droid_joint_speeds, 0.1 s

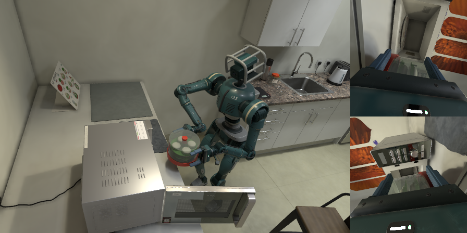R joints 90 2 -125 103 7 -101 -147, 529 3 1051, 99 -9 -11, -11 -6 -99, 88. L joints -1 10 -4 121 1 -35 96, 539 224 1051, 99 -7 -11, 11 -6 99, 89. Torso joints 481. Base. Camera 1219 921 2056, -48 -65 -59, -85 52 11

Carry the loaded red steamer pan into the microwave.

[0.00, 0.00, 0.00, -0.01, 0.00, 0.01, 0.00, 0.20, 0.00, 0.00, 0.00, -0.01, 0.01, 0.00, 0.00, 0.20, 0.000, 0.026, 0.035, -0.02]
